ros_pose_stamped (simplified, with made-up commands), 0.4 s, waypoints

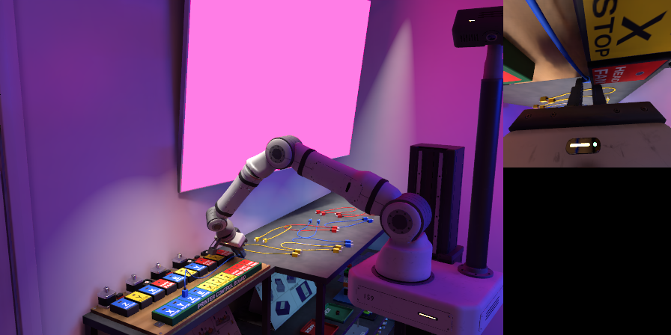R 6 -653 25, -64 -7 -77, 10 -99 1, 15. Base. Camera 1233 469 654, -74 -65 -18, -66 75 0
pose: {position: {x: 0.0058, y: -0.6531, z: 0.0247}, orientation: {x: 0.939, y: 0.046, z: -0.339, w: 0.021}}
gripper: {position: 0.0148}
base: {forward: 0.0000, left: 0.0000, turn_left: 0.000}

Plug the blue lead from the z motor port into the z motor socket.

pose: {position: {x: 0.0717, y: -0.6484, z: 0.1647}, orientation: {x: 0.955, y: -0.082, z: -0.280, w: 0.054}}
gripper: {position: 0.0000}
base: {forward: 0.0002, left: 0.0000, turn_left: 0.000}
